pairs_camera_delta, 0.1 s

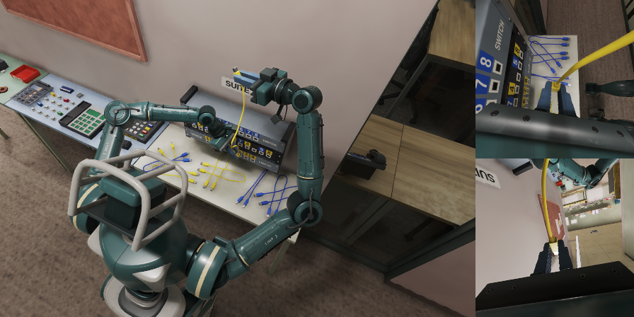R 8 -231 778, -78 -41 47, -62 62 -48, 14. L -5 -16 1108, 51 66 56, -58 74 -35, 14. Base. Camera 1929, 4 -59 -81

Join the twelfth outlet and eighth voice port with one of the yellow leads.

R: position x=+19 y=+39 z=+32 rotation rx=-3.5 ry=+6.0 rz=+2.1 grip=-14 | L: position x=+4 y=+7 z=+10 rotation rx=+7.1 ry=+1.1 rz=+6.0 grip=-13 | base forward=+0 left=+0 turn_left=+0.0
